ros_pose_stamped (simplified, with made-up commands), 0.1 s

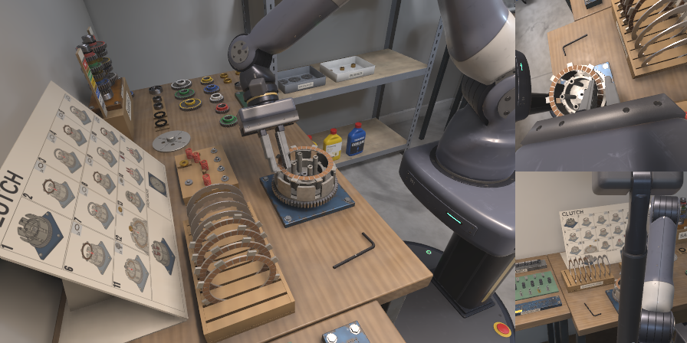R 473 -82 978, 0 64 -77, 100 0 0, 17. Base. Camera 635 364 1344, -20 -76 -63, -95 31 -8
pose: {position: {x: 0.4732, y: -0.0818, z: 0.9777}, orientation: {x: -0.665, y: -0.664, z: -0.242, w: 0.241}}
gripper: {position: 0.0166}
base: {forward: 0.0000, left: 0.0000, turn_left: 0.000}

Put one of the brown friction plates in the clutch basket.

pose: {position: {x: 0.4732, y: -0.0825, z: 0.9721}, orientation: {x: -0.665, y: -0.664, z: -0.242, w: 0.241}}
gripper: {position: 0.0000}
base: {forward: 0.0000, left: 0.0001, turn_left: 0.000}
